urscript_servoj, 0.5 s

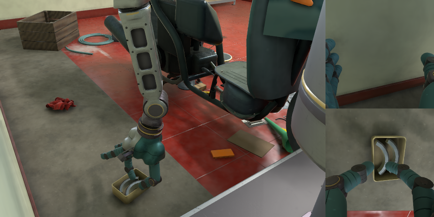R joints 67 103 -17 66 -26 -22 42, 187 -615 80, 14 -16 -98, 24 -95 19, 27, tips 0 -29 231, 37 160 211, 0 27 235, -37 164 207. L joints 90 111 12 91 85 60 -130, 459 182 384, 95 -26 -19, -26 -97 3, 202, tips 0 120 232, 37 -117 234, 0 -117 234, -37 -117 234. Torso joints 6. Camera 540 91 853, -47 -72 -51, -84 55 0
servoj([1.1770, 1.8046, -0.3053, 1.1474, -0.4622, -0.3879, 0.7404]) # right
rq_move(221) # right
set_thumb([0.000, -0.029, 0.231]) # right
set_index([0.037, 0.160, 0.211]) # right
set_middle([0.000, 0.027, 0.235]) # right
set_ring([-0.037, 0.164, 0.207]) # right
servoj([1.5747, 1.9411, 0.2097, 1.5821, 1.4902, 1.0410, -2.2633]) # left
rq_move(0) # left
set_thumb([0.000, 0.120, 0.232]) # left
set_index([0.037, -0.117, 0.234]) # left
set_middle([0.000, -0.117, 0.234]) # left
set_ring([-0.037, -0.117, 0.234]) # left
set_torso([0.006])

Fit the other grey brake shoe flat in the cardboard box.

servoj([1.1192, 1.9094, -0.3777, 1.0343, -0.3099, -0.3717, 0.7144]) # right
rq_move(220) # right
set_thumb([0.000, -0.030, 0.231]) # right
set_index([0.037, 0.165, 0.205]) # right
set_middle([0.000, 0.026, 0.235]) # right
servoj([1.5747, 1.9411, 0.2095, 1.5809, 1.4890, 1.0423, -2.2613]) # left
